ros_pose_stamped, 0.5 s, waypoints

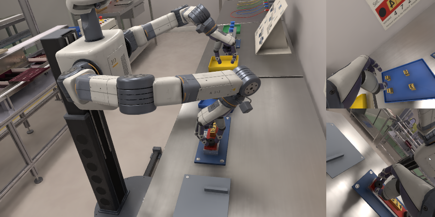R 524 -240 56, -2 1 -100, -97 -26 1, 18, tips 15 31 124, 25 63 125, 6 64 125, -10 40 63, -21 40 57. L 542 177 161, 0 0 -100, -100 1 0, 22, tips 15 -21 124, 15 -73 125, 6 -43 74, -10 -40 66, -21 -39 60. Base. Camera 639 -942 612, -30 81 -51, 95 27 -14
right_pose: {position: {x: 0.5243, y: -0.2395, z: 0.0557}, orientation: {x: 0.792, y: -0.610, z: -0.011, w: 0.000}}
right_gripper: {position: 0.0177}
right_thumb: {thumb_x: 0.0153, thumb_y: 0.0306, thumb_z: 0.1240}
right_index: {index_x: 0.0245, index_y: 0.0631, index_z: 0.1251}
right_middle: {middle_x: 0.0055, middle_y: 0.0636, middle_z: 0.1249}
right_ring: {ring_x: -0.0099, ring_y: 0.0399, ring_z: 0.0631}
right_little: {little_x: -0.0213, little_y: 0.0396, little_z: 0.0570}
left_pose: {position: {x: 0.5419, y: 0.1773, z: 0.1606}, orientation: {x: -0.705, y: 0.709, z: 0.001, w: 0.002}}
left_gripper: {position: 0.0220}
left_thumb: {thumb_x: 0.0148, thumb_y: -0.0210, thumb_z: 0.1244}
left_index: {index_x: 0.0150, index_y: -0.0730, index_z: 0.1253}
left_middle: {middle_x: 0.0059, middle_y: -0.0431, middle_z: 0.0735}
left_ring: {ring_x: -0.0098, ring_y: -0.0400, ring_z: 0.0659}
left_little: {little_x: -0.0210, little_y: -0.0392, little_z: 0.0595}
base: {forward: 0.0000, left: 0.0000, turn_left: 0.000}

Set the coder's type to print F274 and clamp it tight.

right_pose: {position: {x: 0.5233, y: -0.2397, z: 0.0558}, orientation: {x: 0.589, y: -0.808, z: -0.010, w: 0.004}}
right_gripper: {position: 0.0021}
right_thumb: {thumb_x: 0.0193, thumb_y: 0.0632, thumb_z: 0.1090}
right_index: {index_x: 0.0206, index_y: 0.0451, index_z: 0.1191}
right_middle: {middle_x: 0.0050, middle_y: 0.0466, middle_z: 0.1178}
right_ring: {ring_x: -0.0098, ring_y: 0.0399, ring_z: 0.0586}
right_little: {little_x: -0.0206, little_y: 0.0406, little_z: 0.0539}
left_pose: {position: {x: 0.5415, y: 0.1773, z: 0.1609}, orientation: {x: -0.705, y: 0.709, z: 0.001, w: 0.002}}
left_gripper: {position: 0.0217}
left_thumb: {thumb_x: 0.0148, thumb_y: -0.0204, thumb_z: 0.1244}
left_index: {index_x: 0.0147, index_y: -0.0731, index_z: 0.1254}
left_middle: {middle_x: 0.0063, middle_y: -0.0430, middle_z: 0.0732}
left_ring: {ring_x: -0.0098, ring_y: -0.0400, ring_z: 0.0657}
left_little: {little_x: -0.0216, little_y: -0.0393, little_z: 0.0590}
base: {forward: 0.0000, left: 0.0001, turn_left: 0.000}
